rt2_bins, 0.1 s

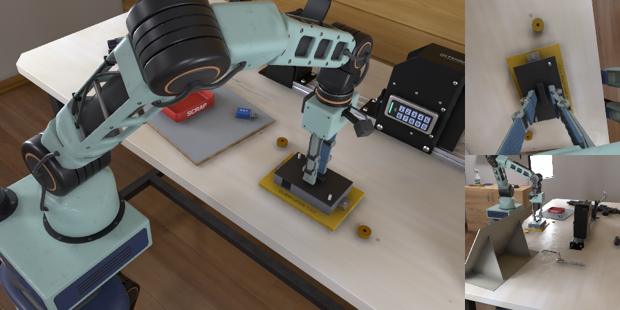R 409 -270 71, 0 1 -100, -100 -1 0, 30. Base. Camera -205 -543 697, 57 46 -68, 65 -76 4

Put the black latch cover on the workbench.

0 128 128 128 128 128 128 200 128 128 128
